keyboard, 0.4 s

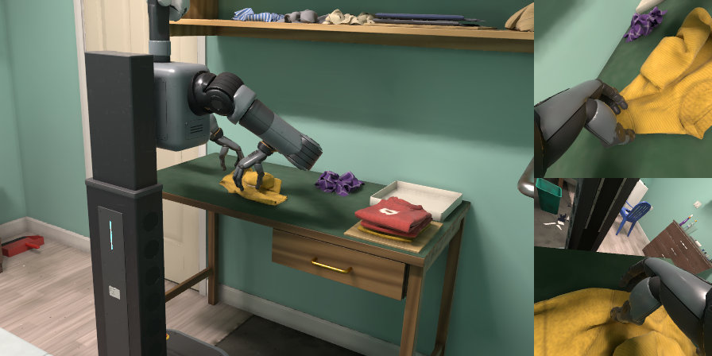R -46 594 1851, 1 100 1, -98 1 -21, 42, tips 17 17 124, 26 76 125, 6 76 124, -15 76 121. L -128 593 2100, 1 100 1, -94 1 -33, 42, tips 17 -17 124, 26 -75 125, 6 -76 125, -15 -76 121. Base. Camera 637, 1 29 96, 100 -3 0

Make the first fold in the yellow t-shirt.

R> a1 f7 s1 L> d4 f9 s1 x1
